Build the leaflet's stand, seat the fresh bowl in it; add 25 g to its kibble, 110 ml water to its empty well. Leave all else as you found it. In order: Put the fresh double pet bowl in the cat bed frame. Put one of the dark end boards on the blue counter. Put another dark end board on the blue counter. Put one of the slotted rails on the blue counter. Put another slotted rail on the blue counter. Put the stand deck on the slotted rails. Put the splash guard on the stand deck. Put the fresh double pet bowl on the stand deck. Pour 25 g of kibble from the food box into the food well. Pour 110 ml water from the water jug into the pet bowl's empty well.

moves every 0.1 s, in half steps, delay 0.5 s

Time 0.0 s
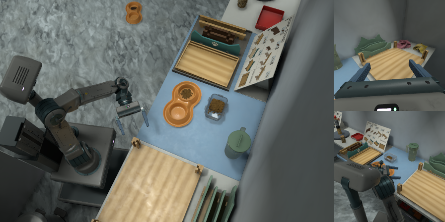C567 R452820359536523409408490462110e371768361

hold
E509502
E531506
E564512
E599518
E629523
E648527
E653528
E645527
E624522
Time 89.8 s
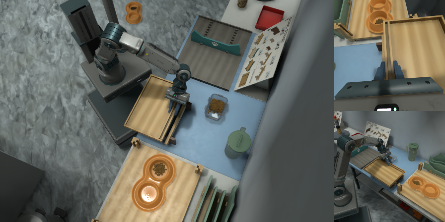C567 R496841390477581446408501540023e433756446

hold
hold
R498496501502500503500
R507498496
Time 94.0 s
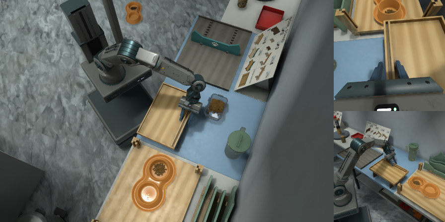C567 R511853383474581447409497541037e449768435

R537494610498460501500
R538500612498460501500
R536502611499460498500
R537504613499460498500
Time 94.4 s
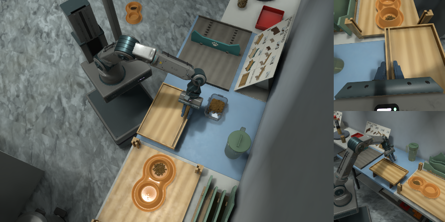C567 R513841389477581446407498537022e445763441

R537506613500460500500e497492527
R538508614500460500500e502496524
R538508614499460498500e504498523
R538506614499460498500
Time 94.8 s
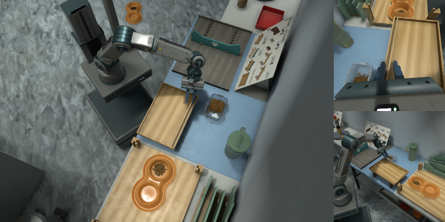C567 R520840411492580441401498511022e443759449

R538508614499460498500
R537510613499460498500
R536510615499458498500
R536510615500458500500
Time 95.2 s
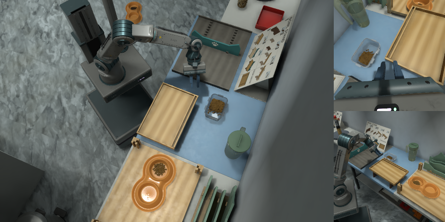C567 R527841433509580440401499483022e443757455

R537510617499458498500
R537510617499460498500
R535510618499460498500
R535508618499460498500
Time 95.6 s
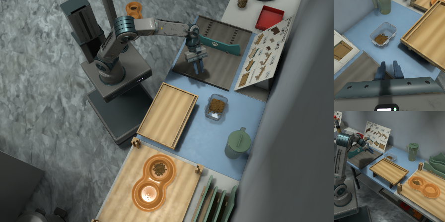C567 R534843456526579444410500457022e446758460

R535508618501458497500
R534508616501458497500
R533508615501460497500
R528506601499468498500
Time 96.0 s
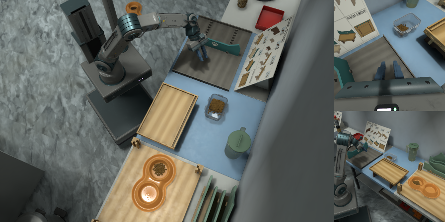C567 R542845480542578453426499433022e452761464

R522504579500478500500
R513502548502488499500
R506500522
R500500504e505504497
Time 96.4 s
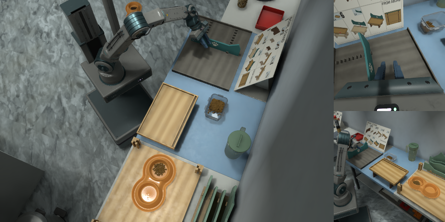C567 R549847506555577468450500413022e458765469

hold
hold
R514514492
R527530487498500501500
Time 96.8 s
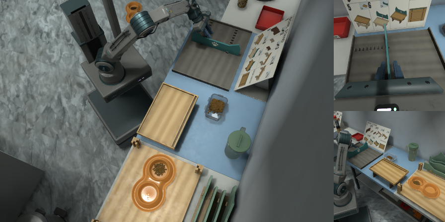C567 R552847517558577475460500409022e462768473

R536544482498498501500
R532542484
R531540485
R529540486
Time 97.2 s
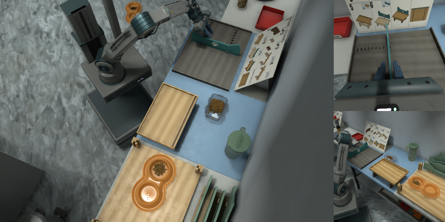C567 R552848517559577475460501408022e463769472

R526540490
R522532490
R515520494
hold
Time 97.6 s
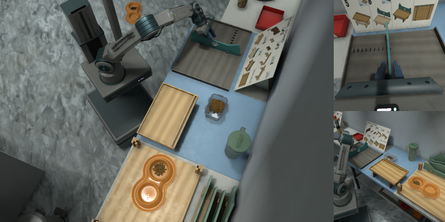C567 R559855514559577475460500408022e469774472

hold
R497500499500500500478
hold
hold
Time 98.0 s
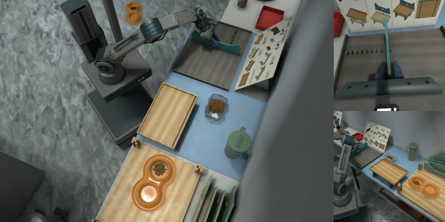C567 R564863512558577475460500408022e473778472

R500498500
hold
hold
hold
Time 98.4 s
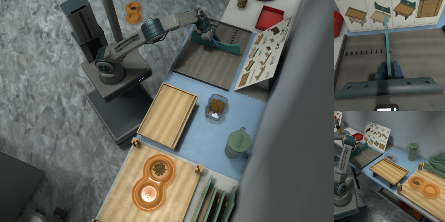C567 R564863512559577475460500408008e474778472

R500476500
R500450500
R499426498
R496418493e474474487
R491418475500504500500
R484422456500510500500
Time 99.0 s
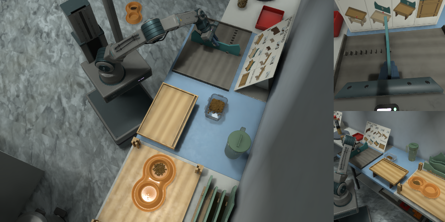C567 R564862512558577475460500408007e473778472

R473434428499522498500
R464446408500532500500
R456460391500538500500
R454470388500540500500
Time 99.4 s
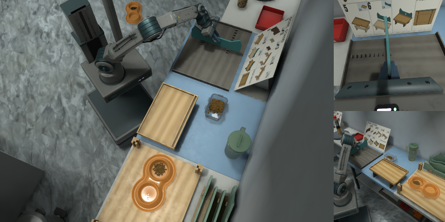C567 R564849511559577475460500408007e468773469

R453482386498540501500
R453486386498540501500
R452490384498540501500
R452492384500540500500e470484476
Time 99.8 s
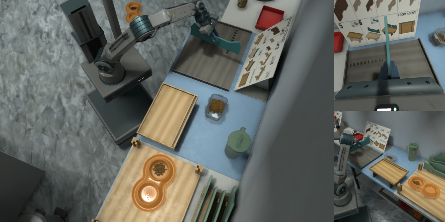C567 R558837496554577466446500416007e458765465

R451494385500542500500
R452496384500542500500
R452498387500540500500
R452498387500540500500
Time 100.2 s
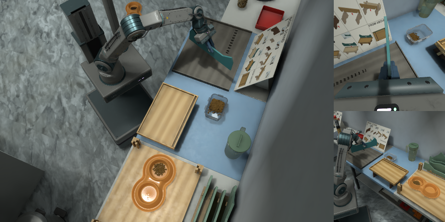C567 R549833474543577452425500433007e450760462

R450500388498540501500
R451500390498540501500
R451500390500540500500
R451500390500542500500
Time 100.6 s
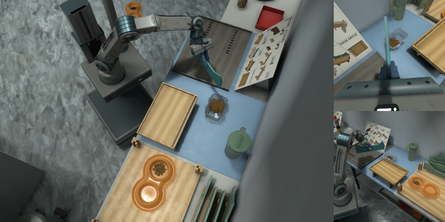C567 R539832448526577441408500460007e444757458

R451500390500542500500
R452500392498540501500
R451498390498540501500
R450500393500540500500
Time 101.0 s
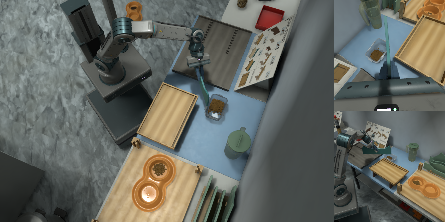C567 R530832428510577437401500483007e442757454

R451500394500540500500
R455496401500536500500
R465496419498526501500
R476496442497514499500
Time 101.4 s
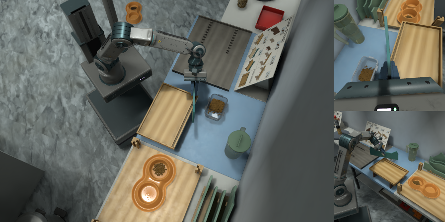C567 R521832406492577436401499512007e443759448

R485496469497506499500
hold
hold
hold
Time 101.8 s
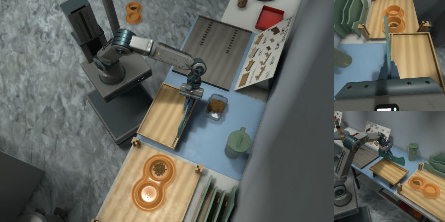C567 R512832386476577441407499537007e444762440

hold
R502506499506500499500
R503516501510500497500e497506483
R502522499511500496500
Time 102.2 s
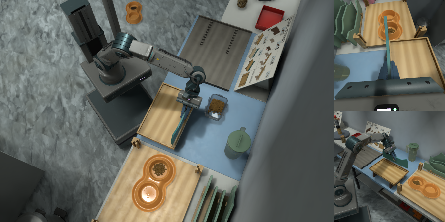C567 R509832380473576441409500541007e444763439

R503524501508500498500
R503518501
R503512501
R498506501
R497506502502500499500
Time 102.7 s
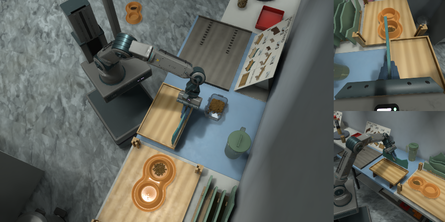C567 R509835380474579445409499541007e443764437

R498506501
R502504499
R502506499
R500508500
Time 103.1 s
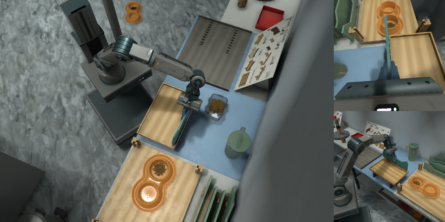C567 R510837380475580446409499541007e444764436

R497508499
R496508498
R496506493
R495504491
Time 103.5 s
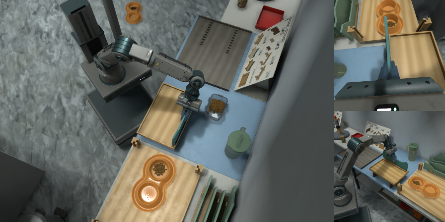C567 R510839380475581447409499541007e444765436

R496502493498500501500
R499506498495500503500
R500508500493500504500
R501508502493500504500
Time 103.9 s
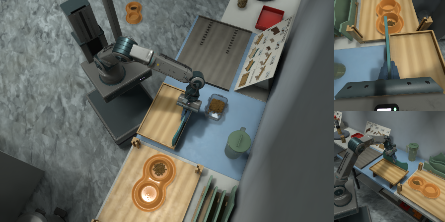C567 R509840380475581447409499541007e444765435

R501508502
R501510502
R501512502498500501500
R499510503
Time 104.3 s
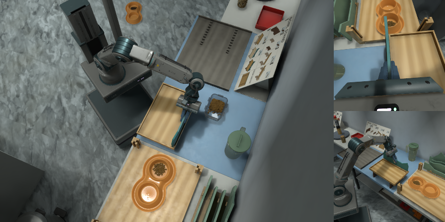C567 R509841379474580445409499541007e445765435

R499508503500500500500
hold
hold
R500508500501500502515
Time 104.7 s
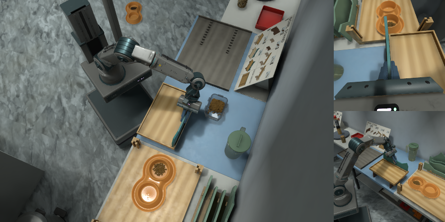C567 R509843379473578443409499541007e447766436

hold
R500504500
hold
R501496502
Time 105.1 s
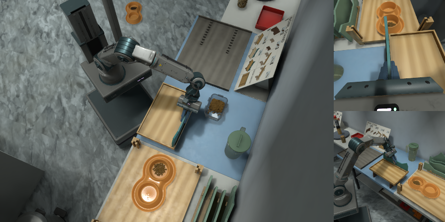C567 R509843379473577442409499541007e446766436

R500476500
R500450500
R498428501
R492424498498500501524
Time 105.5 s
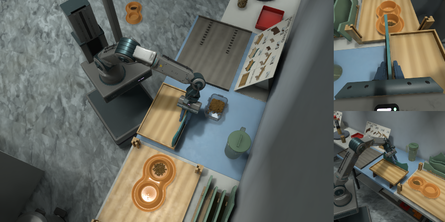C567 R509845379473577442409499541022e447766435

R464440486490500503500
R431464472482498508500
R411490454477486508500
R411508440481474506500
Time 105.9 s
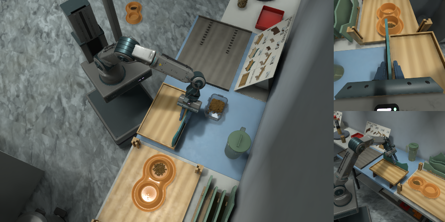C567 R509838379473577442409499541022e445764437

R420518433486464503500
R434522432490460503500
R443522433492460502500
R449522435496460500500
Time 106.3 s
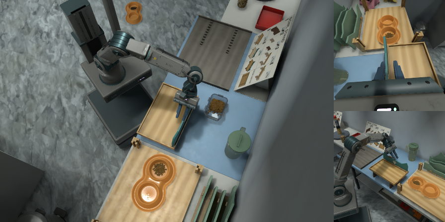C567 R501828376471571436408499540022e437758442

R454522436497460499500
R461522439500458500500
R466522441502458499500
R469520442502458499500
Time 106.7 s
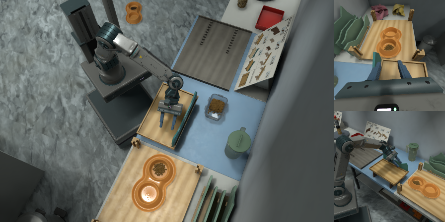C567 R485832361489563423401499513046e425753446

R470520443504458500500
R474520446504460500500
R480514456503468501500
R488512470503476501500
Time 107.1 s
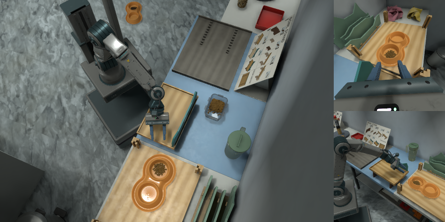C567 R477836350508563422401499489046e418751446

R492506477503482501500e522506494
R492504477503484501500e531506498
R493506476503480501500e524510489
R486510464503474501500e508516466
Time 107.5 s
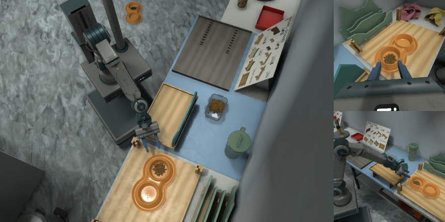C567 R472840339529564429408500462046e415753440

R482514453505464501500e503524448
R485516449507460505500e501530437
R484518452508460507500
R485516453507460508500
